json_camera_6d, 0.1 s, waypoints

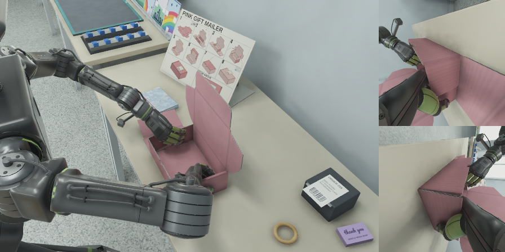R 62 195 1137, 70 34 63, -42 -51 75, 4, tips 13 36 123, 21 56 123, 4 54 125, -13 54 120, -27 53 108. L -41 34 1294, 73 18 66, -31 -77 55, 19, tips 16 -31 124, 20 -67 127, 4 -62 125, -13 -62 121, -28 -61 109. Base. Camera 1733, -1 -75 -66
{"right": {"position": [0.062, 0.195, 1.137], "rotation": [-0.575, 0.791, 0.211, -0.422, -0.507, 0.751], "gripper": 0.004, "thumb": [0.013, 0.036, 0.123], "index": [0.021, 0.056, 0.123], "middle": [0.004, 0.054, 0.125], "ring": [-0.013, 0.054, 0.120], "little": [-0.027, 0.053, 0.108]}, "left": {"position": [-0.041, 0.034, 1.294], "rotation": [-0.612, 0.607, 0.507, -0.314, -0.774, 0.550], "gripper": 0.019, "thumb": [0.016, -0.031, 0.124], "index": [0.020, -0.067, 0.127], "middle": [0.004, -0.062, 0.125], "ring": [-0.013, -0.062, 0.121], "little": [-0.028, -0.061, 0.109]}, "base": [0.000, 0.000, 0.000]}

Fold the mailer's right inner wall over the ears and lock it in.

{"right": {"position": [0.060, 0.202, 1.143], "rotation": [-0.550, 0.809, 0.209, -0.418, -0.483, 0.770], "gripper": 0.000, "thumb": [0.018, 0.059, 0.114], "index": [0.020, 0.051, 0.121], "middle": [0.005, 0.046, 0.121], "ring": [-0.012, 0.054, 0.120], "little": [-0.028, 0.053, 0.108]}, "left": {"position": [-0.039, 0.018, 1.278], "rotation": [-0.609, 0.605, 0.513, -0.311, -0.777, 0.547], "gripper": 0.055, "thumb": [0.015, -0.011, 0.125], "index": [0.020, -0.082, 0.125], "middle": [0.004, -0.082, 0.126], "ring": [-0.013, -0.079, 0.122], "little": [-0.028, -0.083, 0.109]}, "base": [0.000, 0.000, 0.000]}
